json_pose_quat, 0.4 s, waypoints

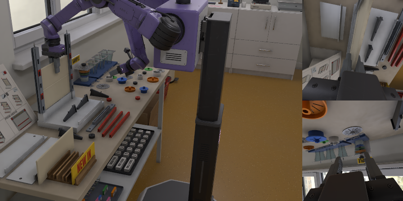R 457 -266 872, 81 -32 -50, 36 93 0, 56. L 616 106 987, 0 0 -100, -100 2 0, 10. Base. Camera -197 1437 1521, 23 -88 -41, -96 -26 3
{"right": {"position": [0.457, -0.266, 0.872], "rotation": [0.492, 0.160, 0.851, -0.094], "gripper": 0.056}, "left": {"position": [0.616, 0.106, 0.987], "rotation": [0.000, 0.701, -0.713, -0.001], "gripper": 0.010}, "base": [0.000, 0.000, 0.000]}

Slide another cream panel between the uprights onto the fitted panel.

{"right": {"position": [0.456, -0.266, 0.869], "rotation": [0.425, 0.253, 0.868, -0.049], "gripper": 0.026}, "left": {"position": [0.615, 0.106, 0.988], "gripper": 0.031}}
